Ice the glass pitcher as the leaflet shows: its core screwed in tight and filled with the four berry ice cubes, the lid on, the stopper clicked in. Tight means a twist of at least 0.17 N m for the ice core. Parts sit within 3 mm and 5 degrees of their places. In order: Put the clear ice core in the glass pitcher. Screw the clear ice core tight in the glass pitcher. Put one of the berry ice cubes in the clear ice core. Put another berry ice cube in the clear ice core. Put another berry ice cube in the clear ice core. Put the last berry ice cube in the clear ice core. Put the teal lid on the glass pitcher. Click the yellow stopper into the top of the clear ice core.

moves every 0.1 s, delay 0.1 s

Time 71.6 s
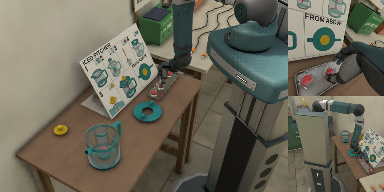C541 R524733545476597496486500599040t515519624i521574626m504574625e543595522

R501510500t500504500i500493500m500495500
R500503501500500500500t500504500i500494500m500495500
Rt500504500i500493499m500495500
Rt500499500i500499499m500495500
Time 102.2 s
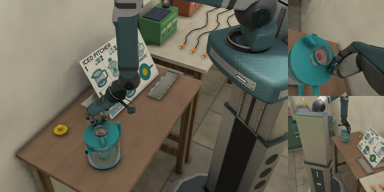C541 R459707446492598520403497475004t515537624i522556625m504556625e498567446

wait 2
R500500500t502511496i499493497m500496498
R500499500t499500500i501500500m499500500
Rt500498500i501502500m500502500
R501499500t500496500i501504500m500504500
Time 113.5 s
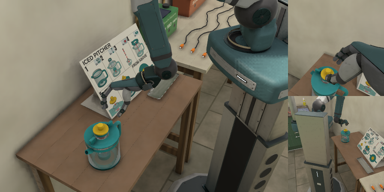C541 R474679435462584462414484549044t515517625i521576625m504576625e503555444

hold
hold
hold
hold
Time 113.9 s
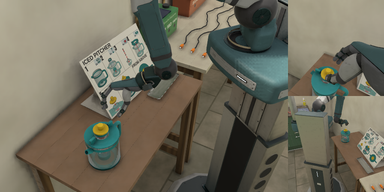C541 R474679435462584462414484549044t515517625i521576625m504576625e503555444

hold
hold
hold
hold
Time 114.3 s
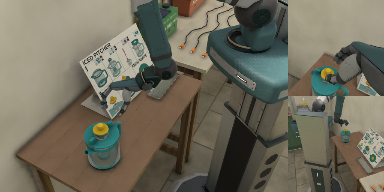C541 R474679435462584462414484549044t515517625i521576625m504576625e503555444

done
